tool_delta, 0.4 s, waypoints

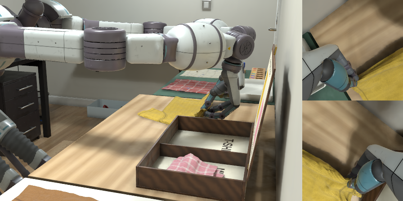R 201 384 1248, -71 67 22, 64 74 -20, 0, tips 21 46 154, 30 64 155, 6 64 154. L 277 385 1502, -71 67 22, -64 -74 20, 0, tips 20 -49 154, 30 -58 153, 6 -62 155. Base. Camera 438, 0 27 96, 100 0 0

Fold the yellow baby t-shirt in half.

R500520488500500500501t505541481i498471486m501489494 L500480489500500500500t507461481i498523488m500513493 B500500500
